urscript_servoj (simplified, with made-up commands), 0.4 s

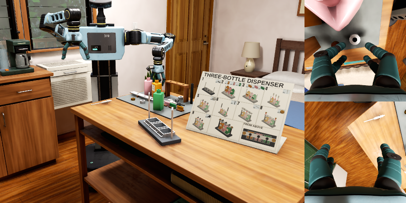R joints 115 21 -102 64 -68 98 132, 555 -126 308, 0 0 -100, 0 100 0, 112, tips 19 -66 131, 19 66 131, -19 66 131, -19 -66 131. L joints 100 112 -116 140 75 -83 54, 266 378 69, -2 0 -100, -91 -42 2, 43, tips 19 30 131, 19 -29 131, -19 -30 131, -19 30 131. Torso joints 718. Base. Camera 2141 81 548, -94 13 -31, 13 99 1
right: servoj([2.0123, 0.3635, -1.7734, 1.1091, -1.1859, 1.7189, 2.3045])
right: rq_move(0)
right: set_thumb([0.019, -0.066, 0.131])
right: set_index([0.019, 0.066, 0.131])
right: set_middle([-0.019, 0.066, 0.131])
right: set_ring([-0.019, -0.066, 0.131])
left: servoj([1.7370, 1.9566, -2.0206, 2.4386, 1.3068, -1.4479, 0.9505])
left: rq_move(157)
left: set_thumb([0.019, 0.030, 0.131])
left: set_index([0.019, -0.029, 0.131])
left: set_middle([-0.019, -0.030, 0.131])
left: set_ring([-0.019, 0.030, 0.131])
set_torso([0.718])
set_base([0.000, 0.000, 0.0000])

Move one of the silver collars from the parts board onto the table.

right: servoj([2.0122, 0.3642, -1.7736, 1.1105, -1.1862, 1.7180, 2.3052])
left: servoj([1.7289, 1.9606, -2.0187, 2.4384, 1.2972, -1.4246, 0.8516])
left: rq_move(156)
left: set_thumb([0.018, 0.030, 0.131])
left: set_index([0.019, -0.030, 0.131])
left: set_middle([-0.019, -0.029, 0.131])
left: set_ring([-0.019, 0.030, 0.132])
set_base([0.000, 0.000, 0.0001])
